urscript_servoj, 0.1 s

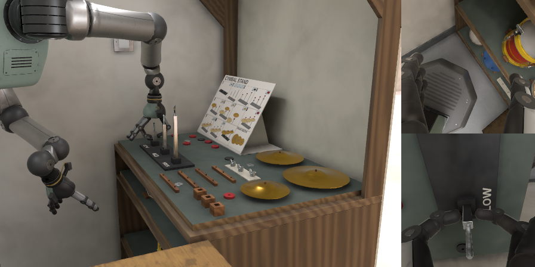R joints 88 9 -117 65 -65 12 -2, 598 -87 859, -5 1 -100, -86 50 5, 20, tips 0 -20 129, 23 100 131, 0 18 131, -23 100 132. L joints 17 -4 -97 82 -67 -106 -85, 208 -81 700, 53 15 -83, 37 -93 6, 126, tips 0 76 145, 23 -74 147, 0 -74 147, -23 -74 147. Torso joints 794. Base. Camera -506 -1165 1254, 77 59 -24, 60 -80 -1
servoj([1.5421, 0.1656, -2.0449, 1.1258, -1.1420, 0.2168, -0.0423]) # right
rq_move(215) # right
set_thumb([0.000, -0.020, 0.129]) # right
set_index([0.023, 0.100, 0.131]) # right
set_middle([0.000, 0.018, 0.131]) # right
set_ring([-0.023, 0.100, 0.132]) # right
servoj([0.2925, -0.0665, -1.6856, 1.4243, -1.1678, -1.8440, -1.4779]) # left
rq_move(0) # left
set_thumb([0.000, 0.076, 0.145]) # left
set_index([0.023, -0.074, 0.147]) # left
set_middle([0.000, -0.074, 0.147]) # left
set_ring([-0.023, -0.074, 0.147]) # left
set_torso([0.794])
set_base([0.000, 0.000, 0.0000])

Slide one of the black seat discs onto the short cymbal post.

rq_move(216) # right
set_thumb([0.000, -0.020, 0.130]) # right
set_index([0.023, 0.102, 0.130]) # right
set_middle([0.000, 0.017, 0.131]) # right
set_ring([-0.023, 0.102, 0.130]) # right
set_base([0.000, 0.000, 0.0002])
